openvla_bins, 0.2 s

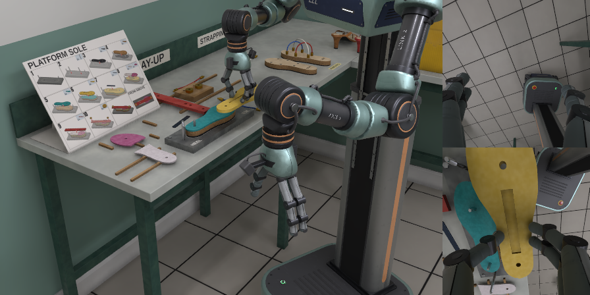R 53 -166 1704, 3 89 46, 77 27 -58, 34, tips 0 -26 145, 12 26 147, -12 26 147. L 108 120 1074, 2 88 47, -51 -40 77, 126, tips 0 75 145, 12 -74 147, -12 -74 147. Base. Camera 1584, -2 -88 -47

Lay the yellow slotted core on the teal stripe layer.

125 128 128 128 128 128 40 128 128 128 128 128 128 128 128 128 128 128 128 128 128 128 255 128 128 128 128 128 128 128 128 128 128 128 128
